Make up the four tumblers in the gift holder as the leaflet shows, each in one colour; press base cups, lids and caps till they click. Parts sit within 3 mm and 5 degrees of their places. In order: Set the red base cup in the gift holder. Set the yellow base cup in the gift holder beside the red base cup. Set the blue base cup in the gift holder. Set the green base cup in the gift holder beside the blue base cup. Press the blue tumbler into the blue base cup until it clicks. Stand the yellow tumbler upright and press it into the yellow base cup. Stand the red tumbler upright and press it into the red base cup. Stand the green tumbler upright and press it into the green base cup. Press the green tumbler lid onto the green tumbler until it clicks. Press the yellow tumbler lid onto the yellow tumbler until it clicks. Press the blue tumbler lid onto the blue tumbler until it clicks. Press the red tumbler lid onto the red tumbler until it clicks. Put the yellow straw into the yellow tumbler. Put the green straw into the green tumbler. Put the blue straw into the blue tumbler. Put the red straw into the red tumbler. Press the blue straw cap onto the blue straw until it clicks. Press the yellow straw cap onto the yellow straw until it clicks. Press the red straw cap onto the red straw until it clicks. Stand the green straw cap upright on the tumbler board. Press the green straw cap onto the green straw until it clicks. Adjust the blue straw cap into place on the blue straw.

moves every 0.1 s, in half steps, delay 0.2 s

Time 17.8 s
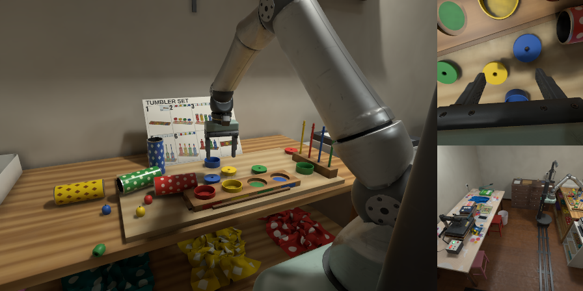C519 R501581453500600500403500476081e530475378

R472504590500482500500
R474522579502484501500
R481530555502488501500
R491528523e487530518
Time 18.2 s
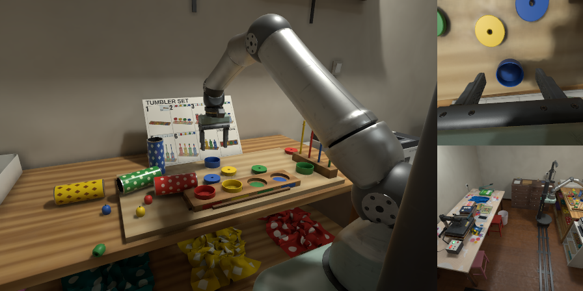C519 R495580474501600499408500462081e526488393

R499518504
R500508500
R500502500
hold
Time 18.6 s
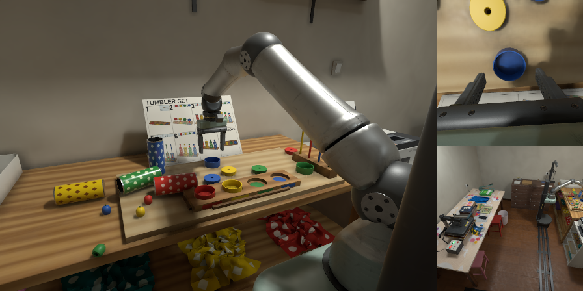C519 R493585479500600500409500458081e524497399

hold
R503524499
R504548498
R501552498
R500544500
